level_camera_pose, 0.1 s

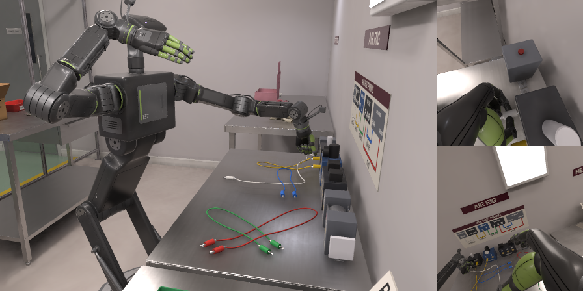R -129 39 1152, 61 56 57, 73 -11 -68, 96, tips 15 -12 123, 21 106 124, 4 106 125, -13 107 122, -28 104 102. L 422 480 1475, 33 81 -49, -11 -48 -87, 1, tips 15 -35 106, 19 -57 108, 7 -45 63, -10 -43 56, -22 -42 51. Base. Camera 520, 0 28 96, 100 0 0
R468510538561556557573489432096t500500500i500500500m500500500r500500500l500500500 L605620619533581451489452413001t500500500i500500500m500500500r500500500l500500500 B500500500

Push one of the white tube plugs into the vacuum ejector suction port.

R468510538561556557573490432096 L607620617533581451488452413000t505480488i504520487r500501500l501501501
